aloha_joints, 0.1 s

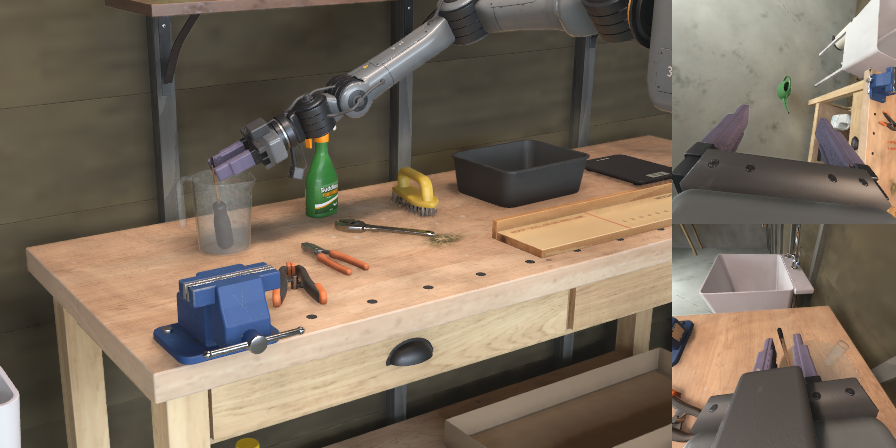R joints 51 82 -82 77 7 -4 80, 599 -677 177, 90 -17 -40, -9 -97 22, 26. L joints 27 102 -5 140 -65 3 -32, 410 349 364, 56 -15 -81, 3 -98 20, 94. Torso joints 518. Base. Camera 1374 958 653, -51 -80 -31, -84 54 0
[0.465, 1.789, -0.090, 2.447, -1.140, 0.058, -0.555, 1.00, 0.883, 1.439, -1.423, 1.350, 0.128, -0.077, 1.400, 0.28, 0.518, 0.000, 0.000, 0.000]

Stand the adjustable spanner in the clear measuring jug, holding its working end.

[0.465, 1.789, -0.091, 2.448, -1.140, 0.058, -0.555, 1.00, 0.882, 1.448, -1.422, 1.361, 0.128, -0.080, 1.400, 0.28, 0.518, 0.000, 0.000, 0.000]
